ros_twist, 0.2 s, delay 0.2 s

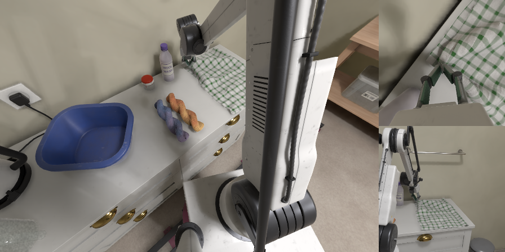R 764 34 863, 36 -10 -93, -26 -96 0, 3. Camera 46 186 1386, 51 -11 -86, -21 -98 0

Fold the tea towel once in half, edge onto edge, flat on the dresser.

twist: {linear: {x: 0.045, y: 0.013, z: -0.028}, angular: {x: 0.00, y: 0.00, z: 0.00}}
gripper: {position: 0.020}
